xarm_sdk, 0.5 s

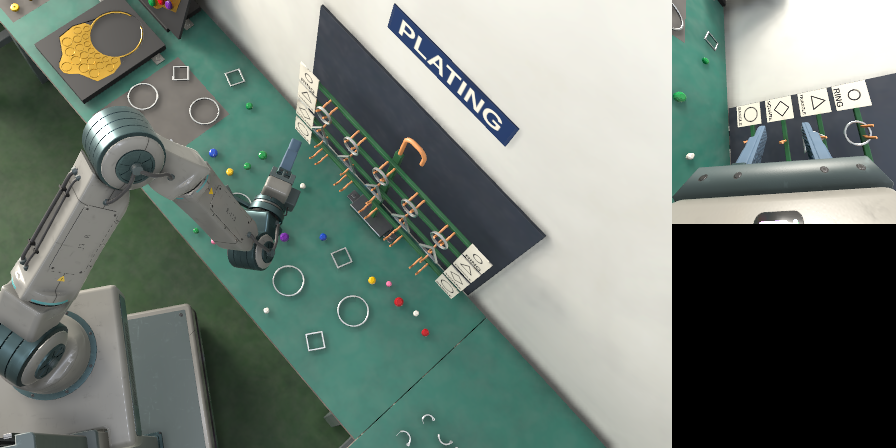R 353 -502 200, 85 -50 -15, 5 -20 98, 50. Base. Camera -181 -359 1485, 28 -15 -95, -21 -97 9
arm.set_servo_cartesian([353.1, -502.2, 200.0, 98.5, -8.5, 58.1])
arm.set_gripper_position(387)
base.move(0.0, 0.0, 0.0)

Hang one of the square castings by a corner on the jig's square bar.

arm.set_servo_cartesian([423.8, -446.7, 156.2, 116.5, -17.0, 42.5])
arm.set_gripper_position(386)
base.move(-0.1, 0.0, 0.0)
